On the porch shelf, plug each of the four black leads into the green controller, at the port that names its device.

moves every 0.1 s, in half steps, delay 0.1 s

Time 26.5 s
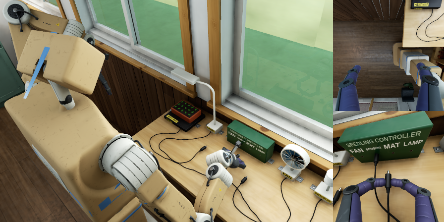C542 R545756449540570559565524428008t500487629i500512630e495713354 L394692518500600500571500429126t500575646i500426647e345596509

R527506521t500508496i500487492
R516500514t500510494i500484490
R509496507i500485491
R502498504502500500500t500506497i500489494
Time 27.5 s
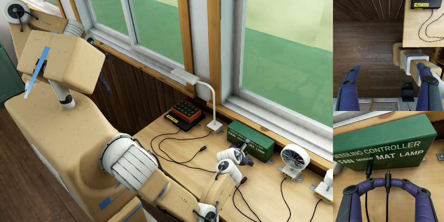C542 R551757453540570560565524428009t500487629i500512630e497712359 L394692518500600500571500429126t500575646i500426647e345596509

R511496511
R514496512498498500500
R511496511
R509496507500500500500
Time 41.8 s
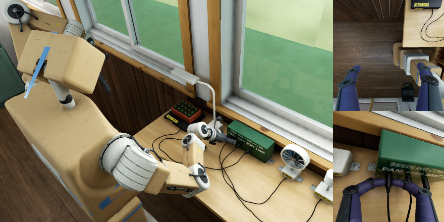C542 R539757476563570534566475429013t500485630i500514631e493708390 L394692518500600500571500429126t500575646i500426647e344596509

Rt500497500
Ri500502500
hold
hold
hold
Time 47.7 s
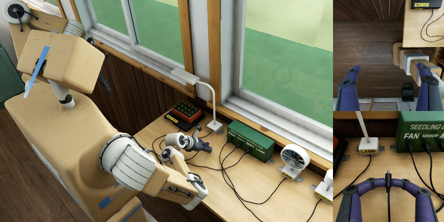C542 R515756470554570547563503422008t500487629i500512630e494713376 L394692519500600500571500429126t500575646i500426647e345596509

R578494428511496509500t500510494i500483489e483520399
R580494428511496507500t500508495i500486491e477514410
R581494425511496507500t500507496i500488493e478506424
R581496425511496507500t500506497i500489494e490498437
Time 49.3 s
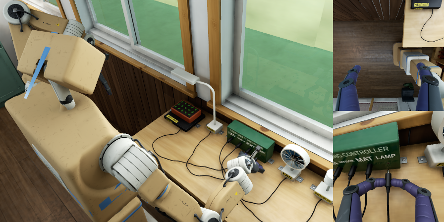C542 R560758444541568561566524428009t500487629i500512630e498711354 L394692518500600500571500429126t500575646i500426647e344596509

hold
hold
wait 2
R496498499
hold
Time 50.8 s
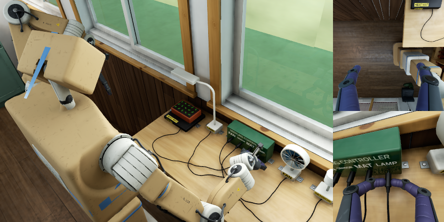C542 R563757448541568561566524428009t500487629i500512630e500710358 L394692518500600500571500429126t500575646i500426647e344596509

R502498504
R502496502
Rt500508496i500487492
Rt500509495i500484490
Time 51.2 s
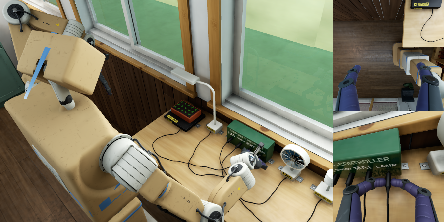C542 R563757448541568560566524428009t500487629i500512630e501710359 L394692518500600500571500429126t500575646i500426647e345596509

Rt500511493i500482488
Rt500513492i500479485
R502496504t500514491i500477484
R503496506i500477483
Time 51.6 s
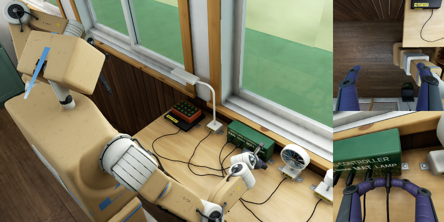C542 R564757448541568560566524428008t500487629i500512630e501710359 L394692518500600500571500429126t500575646i500426647e345596509

R505494507
R507494509
R509494509
R509494511
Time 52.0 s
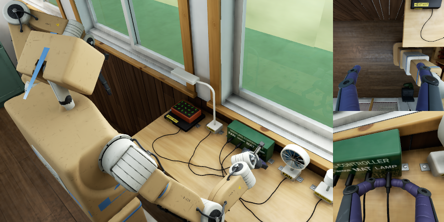C542 R564757449541569560566524428009t500487629i500512630e501709360 L394692518500600500571500429126t500575646i500426647e345596509

R509494511
R509494511
hold
hold
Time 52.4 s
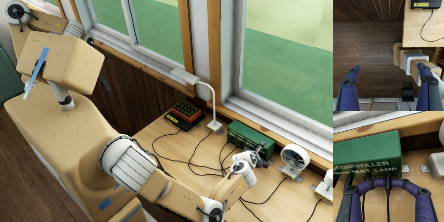C542 R565757450541568560566524428008t500487629i500512630e502709362 L394692518500600500571500429126t500575646i500426647e345596509

R503494506500500500500
hold
hold
R498496500
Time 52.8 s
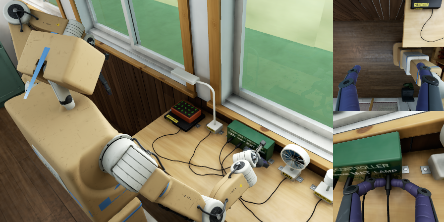C542 R566757450541569560565524428008t500487629i500512630e502709362 L394692518500600500571500429126t500575646i500426647e345596509

R496496497
R496498497
Rt500513492i500479485
Rt500511493i500481487
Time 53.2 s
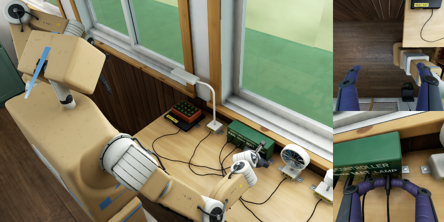C542 R566757450541568560565524428008t500487629i500512630e502709361 L395692518500600500571500429126t500575646i500426647e344596509

Rt500512493i500480487
Rt500514491i500478484
Ri500477484
Rt500511493i500482488
Rt500504498i500493497
Rt500499500i500501500
Rt500497500i500503500
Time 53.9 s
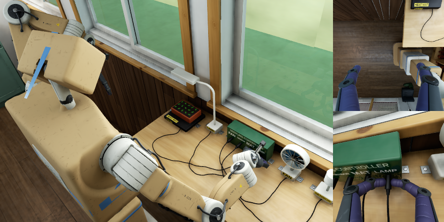C542 R565757450541568560565524428009t500487630i500512630e502709361 L394692518500600500571500429126t500575646i500426647e344596509

Rt500495500i500505500
Rt500494500i500506500
Rt500497500i500504500
hold
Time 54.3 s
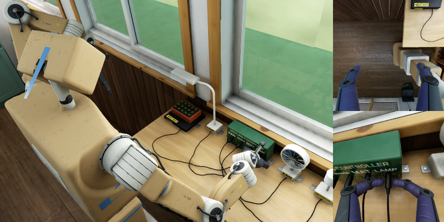C542 R565758449541569560566524428020t500481630i500518630e502709361 L394692518500600500571500429126t500575646i500426647e344596509

R498496498
hold
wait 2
R495480489t500498500i500502500
R489464479t500494500i500506500e505494475
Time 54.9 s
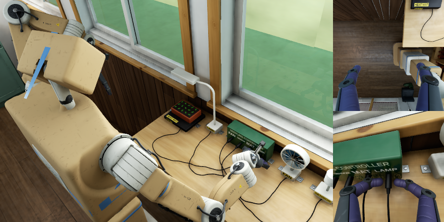C542 R565756449541569560566524428022t500480630i500519630e502709360 L394692518500600500571500429126t500575646i500426647e344596509

R475452465498500496500t500485503i500517506
R458448455493500493500t500483508i500517508e480508454
R439450445488498487500t500489507e462518452
R428458442486498484500e455516449
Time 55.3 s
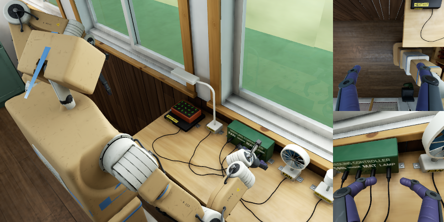C542 R557747440544569557567517428057t500463637i500536638e498711350 L394692518500600500571500429126t500575646i500426647e344596509

R427462445486500484500i500502501e448518454
R433468450488500485500e451516464
R449474460491500489500
R466482472491500491500
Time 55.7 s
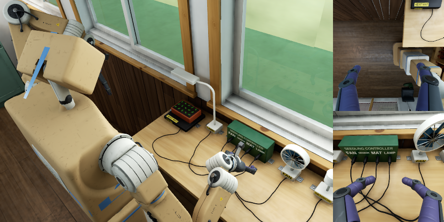C542 R544740430551568552568504427059t500463638i500538639e488714341 L394692518500600500571500429126t500575646i500426647e345596509

R480488482t500499500
R489494491498500498500
R493496495
hold
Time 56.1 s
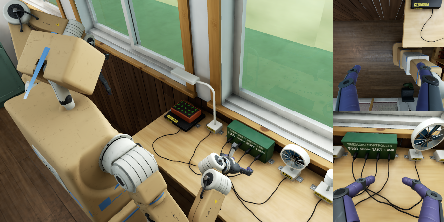C542 R541739427553568550568501427060t500462638i500538639e487713339 L395692518500600500571500429126t500575646i500426647e345596509

R498498498
hold
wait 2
R511506511500500498500t500507495i500488492
R527516523t500512492
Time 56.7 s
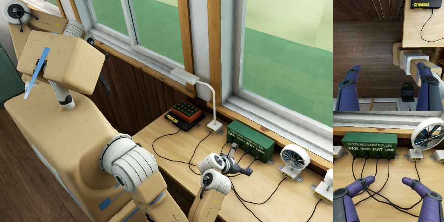C542 R542739428553568550568501427059t500462637i500537638e487714340 L394692518500600500571500429126t500575646i500426647e345596509

R543524537502500498500i500490494
R552530546t500505497i500493498
R552530546502500498500i500494499e531494540
R543524537t500502500i500495500
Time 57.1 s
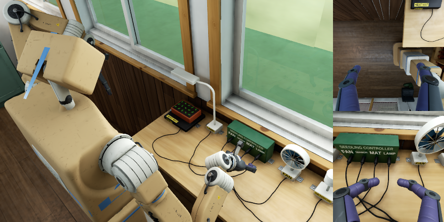C542 R551745436554568550568500427034t500474630i500524631e492714348 L395692518500600500571500429126t500575646i500426647e345596509

R529514525502500498500t500503500i500495500
R516508516t500504500i500499500
R507502507t500507498i500494497
R504500501t500504500i500498500
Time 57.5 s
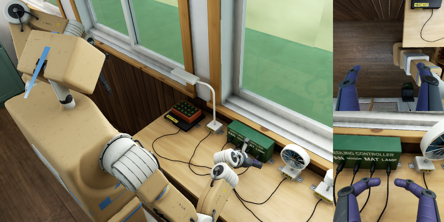C542 R557749441554567551568500427026t500477630i500519631e494713352 L394692518500600500571500429126t500575646i500426647e345596509

R502500500t500503501
Rt500501499i500495498
Rt500507496i500487493
Rt500501501i500501501
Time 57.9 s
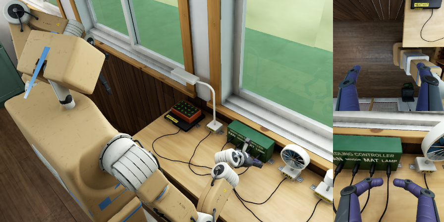C542 R557749442554567551568500427016t500482629i500514629e494713352 L394692518500600500571500429126t500575646i500426647e345596509

R500498500t500499502
R509506507
R518518518
R521526520
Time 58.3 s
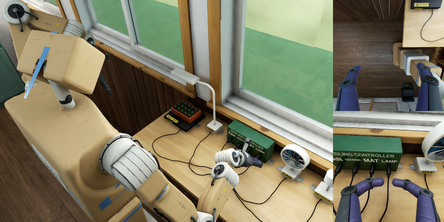C542 R558750443554567551568500427017t500482630i500516631e495713354 L394692518500600500571500429126t500575646i500426647e345596509

R514528514i500501500
R507524507
R502518502
R500512498
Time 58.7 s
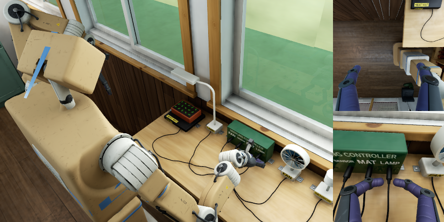C542 R561756446554567551568500427019t500482630i500517631e495713358 L394692518500600500571500429126t500575646i500426647e345596509

R498506498
hold
hold
hold
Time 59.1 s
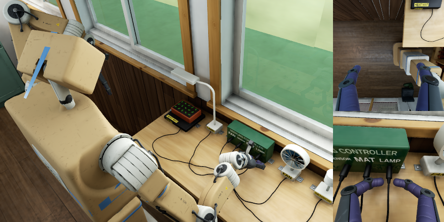C542 R561758446554567551568500427019t500483630i500517631e495713358 L394692518500600500571500429126t500575646i500426647e345596509

Rt500505500i500495500
hold
Rt500504500i500495500
R500498498t500503500i500495500
Rt500503500i500500499
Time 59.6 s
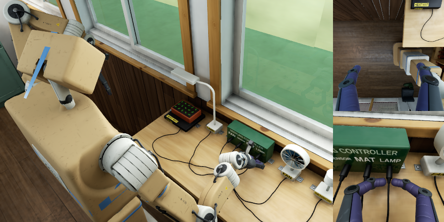C542 R561758446554567551568500427008t500488630i500512631e495713358 L394692518500600500571500429126t500575646i500426647e345596509

Rt500501500i500501499
Rt500504497i500490494
Rt500507495i500484492
Rt500503497i500490496
